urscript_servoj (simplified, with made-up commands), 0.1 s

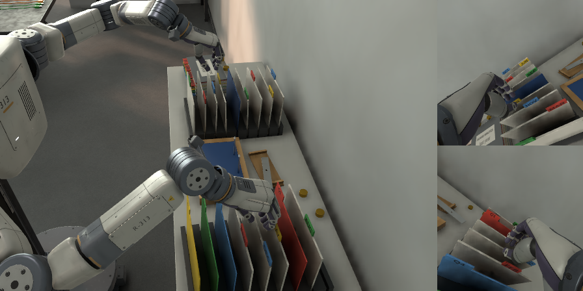R joints 69 40 -52 85 53 -69 24, 710 -228 180, 17 4 -98, 96 21 17, 10, tips 15 34 124, 21 59 125, 4 59 125, -13 60 122, -28 62 109. L joints 82 67 -67 113 55 -79 55, 586 335 223, 17 4 -98, -97 -19 -17, 10, tips 15 -34 124, 21 -60 125, 4 -59 125, -12 -60 122, -28 -62 109. Torso joints 572. Base. Camera 644 -739 818, -2 76 -65, 100 3 0
right: servoj([1.2086, 0.7000, -0.8993, 1.4892, 0.9168, -1.2010, 0.4117])
right: rq_move(229)
right: set_thumb([0.015, 0.034, 0.124])
right: set_index([0.021, 0.059, 0.125])
right: set_middle([0.004, 0.059, 0.125])
right: set_ring([-0.013, 0.060, 0.122])
right: set_little([-0.028, 0.062, 0.109])
left: servoj([1.4372, 1.1661, -1.1729, 1.9689, 0.9533, -1.3703, 0.9650])
left: rq_move(228)
left: set_thumb([0.015, -0.034, 0.124])
left: set_index([0.021, -0.060, 0.125])
left: set_middle([0.004, -0.059, 0.125])
left: set_ring([-0.012, -0.060, 0.122])
left: set_little([-0.028, -0.062, 0.109])
set_torso([0.572])
set_base([0.000, 0.000, 0.0000])

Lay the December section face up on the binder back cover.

right: servoj([1.1677, 0.7049, -0.9039, 1.4954, 0.8949, -1.1638, 0.4189])
right: set_little([-0.028, 0.061, 0.109])
left: rq_move(229)
left: set_index([0.021, -0.059, 0.125])
left: set_little([-0.028, -0.061, 0.109])
set_base([0.000, 0.000, 0.0001])
